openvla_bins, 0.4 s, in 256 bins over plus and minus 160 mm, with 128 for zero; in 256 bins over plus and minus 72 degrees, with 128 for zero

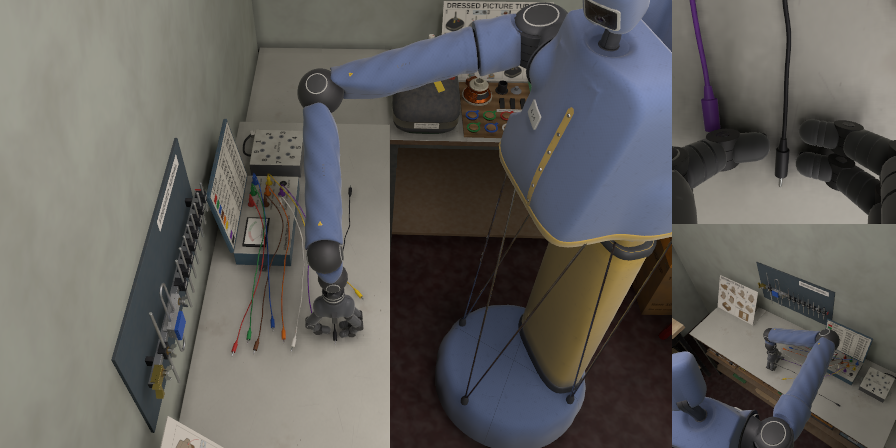R -3 304 1953, 2 64 77, 100 -5 1, 23, tips 0 -23 159, 15 22 160, -15 22 160. Base. Camera 2503, -2 -64 -77

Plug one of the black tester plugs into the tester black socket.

128 129 129 128 128 128 25 128 132 128 128 125 128 128 124 128 128 128 128
